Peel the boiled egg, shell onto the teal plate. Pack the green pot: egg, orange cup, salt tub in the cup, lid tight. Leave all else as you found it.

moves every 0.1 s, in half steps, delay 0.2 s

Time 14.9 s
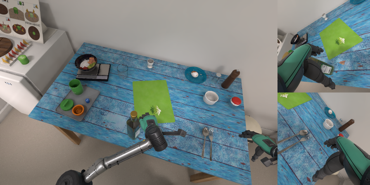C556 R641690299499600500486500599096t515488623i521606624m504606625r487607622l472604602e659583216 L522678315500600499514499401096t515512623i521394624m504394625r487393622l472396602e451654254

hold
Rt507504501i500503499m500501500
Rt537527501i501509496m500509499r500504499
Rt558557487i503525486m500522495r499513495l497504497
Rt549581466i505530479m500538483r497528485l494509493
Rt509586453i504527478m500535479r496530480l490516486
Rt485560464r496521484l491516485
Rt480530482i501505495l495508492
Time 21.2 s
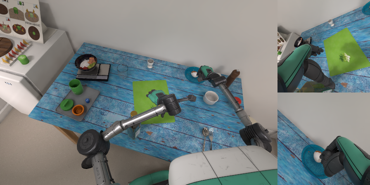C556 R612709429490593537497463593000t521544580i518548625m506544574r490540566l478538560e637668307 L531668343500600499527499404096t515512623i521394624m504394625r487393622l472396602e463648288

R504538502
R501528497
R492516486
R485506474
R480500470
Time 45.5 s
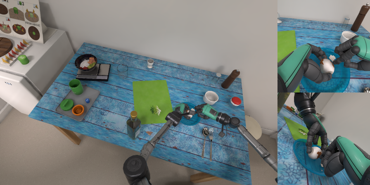C556 R597715359450580534434440545000t521544580i517548624m506544574r490540566l478538560e673681258 L588721359567574501501500400045t515487625i524427625m506426625r490457556l478458551e505667268

R498458504
R498486501i500499500
hold
hold
R496512481
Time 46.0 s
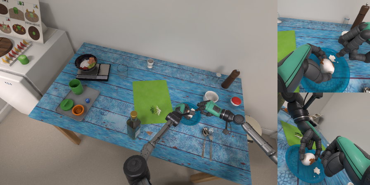C556 R597707359450580534434440545000t521544580i517547624m506544574r490540566l478538560e676678260 L588721358567574501501500400045t516487625i524427625m506426625r490457556l478458551e505667268

R493524465
R493530456
R493528460e517510477
R491524480
R487516498
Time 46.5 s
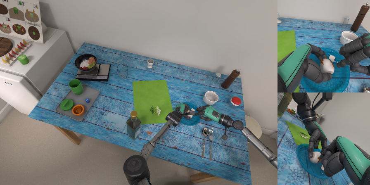C556 R595713351450580534434440545000t521544580i517548625m506544574r490540566l478538560e679680254 L588721358567574501501500400045t516487625i524427625m506426625r490457556l478458551e505667268

R488510507
R492506509
R498498513
R502494515
R503494517
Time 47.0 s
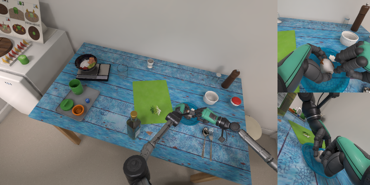C556 R593715352450580534434440545000t521544580i518545624m506544574r490540566l478538560e676681255 L588721358567574501501500400045t516487625i524427625m506426625r490457556l478458551e505667268

R501496518
R498498517
R496498516i499506502
R497498511
R498496504i499508503
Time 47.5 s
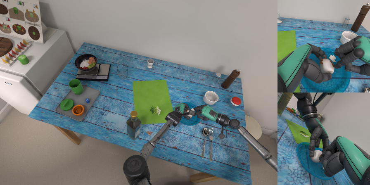C556 R594714356450580534434440545000t521544580i518541622m506544574r490540566l478538560e674681258 L587721359567574501502500400045t516487625i524427625m506425625r490457556l478458551e505667268

R507488500i498510504
R517478502i498511504
R517468509i498508502
R512464516i500499500
R508476514i500499500
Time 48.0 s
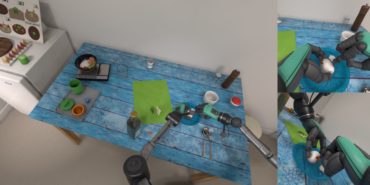C556 R596710357450580534434440545000t521544580i517550625m506544574r490540566l478538560e676679258 L588721359567574501501500400045t516487625i524427625m506426625r490457556l478458551e505667268

Ri500499500
hold
hold
R499502498506518503500
R500504496511536507500 Lt499485498m500508499
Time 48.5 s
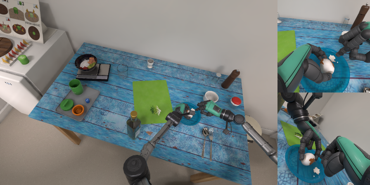C556 R597707359450580534434440545000t521544580i517548625m506544574r490540566l478538560e676678260 L588721358567574501501500400045t516487625i524427625m506426625r490457556l478458551e505667268

R500502493509534508500
R495496491508522507500
R492496493507516508500e486532471
R490500494506516506500e461558456
R493500495507522505500e432576438
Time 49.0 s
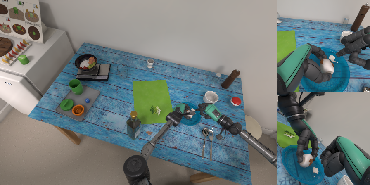C556 R597707359456573552451432555000t521544580i517548625m506544574r490540566l478538560e680681253 L588721358567574501501500400046t515487625i524427625m507426626r490457556l478458551e505667268

R493500495511532507500e387592413
R500504496509536508500e374578413
R505508497505524504500
hold
hold
